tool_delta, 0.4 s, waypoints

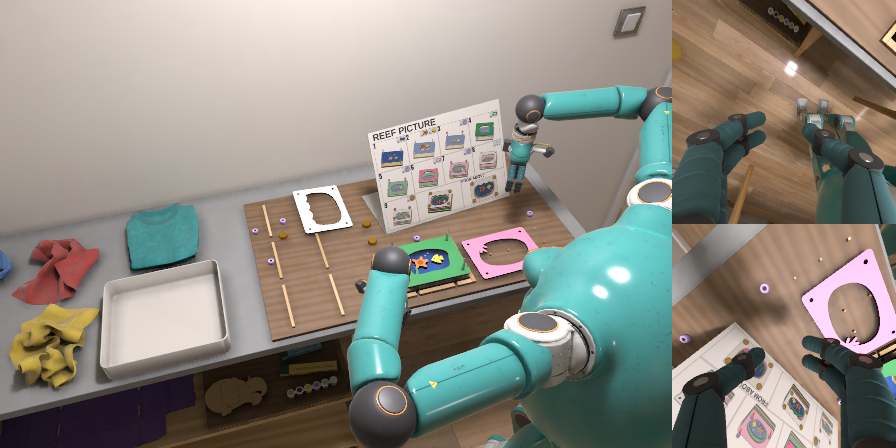R 460 1017 1173, 0 100 -2, -27 -2 -96, 39, tips 0 -29 145, 12 27 146, -12 27 147. L 73 989 649, 0 100 0, 72 0 70, 38, tips 0 28 145, 12 -27 147, -12 -27 147. Base. Camera 1174, -3 71 71, 100 4 0

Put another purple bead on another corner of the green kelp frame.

R588468591494500501501t500499500i500500500m500500499 L500500500t500500500i500500499m500500499 B500500500
